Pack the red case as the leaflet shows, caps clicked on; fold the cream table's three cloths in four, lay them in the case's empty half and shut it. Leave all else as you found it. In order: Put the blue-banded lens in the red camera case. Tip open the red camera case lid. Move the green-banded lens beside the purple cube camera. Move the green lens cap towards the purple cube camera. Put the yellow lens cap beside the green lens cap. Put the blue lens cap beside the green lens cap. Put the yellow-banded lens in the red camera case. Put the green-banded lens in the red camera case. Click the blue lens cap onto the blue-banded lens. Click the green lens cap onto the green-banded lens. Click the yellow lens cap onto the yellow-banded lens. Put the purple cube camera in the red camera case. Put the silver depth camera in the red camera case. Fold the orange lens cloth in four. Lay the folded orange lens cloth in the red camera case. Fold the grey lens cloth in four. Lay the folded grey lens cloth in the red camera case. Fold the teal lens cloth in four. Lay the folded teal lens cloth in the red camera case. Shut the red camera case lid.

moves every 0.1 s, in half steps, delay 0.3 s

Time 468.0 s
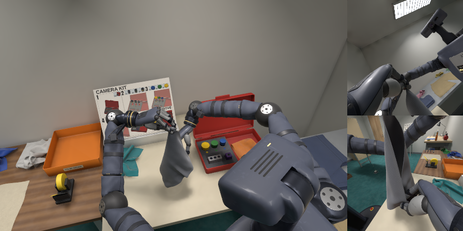C540 R499692410518577438404500472000t514541624i522550626m506548626r487547622l472549610e579638411 L488641399581558486443582509000t515441619i522455624m506448627r487453622l472451609e437675346

hold
hold
hold
hold
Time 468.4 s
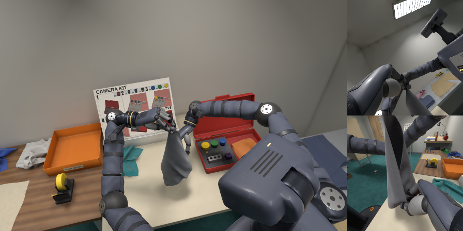C540 R499692410518577438404500472000t514541624i521551626m506548626r487547622l472549610e579638411 L488641399581558486443582509000t515441619i522455624m506448627r487453622l472451609e437675346

hold
hold
hold
hold
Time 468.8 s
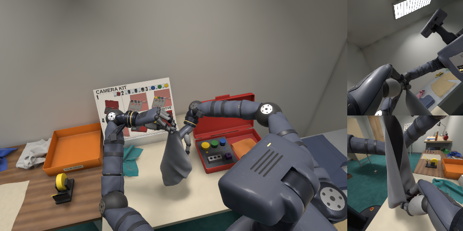C540 R499692410518577438404500472000t514541624i521551626m506548626r487547622l472549610e579638411 L488641399581558486443582509000t515441619i522455624m506448627r487453622l472451609e437675346

hold
hold
hold
hold
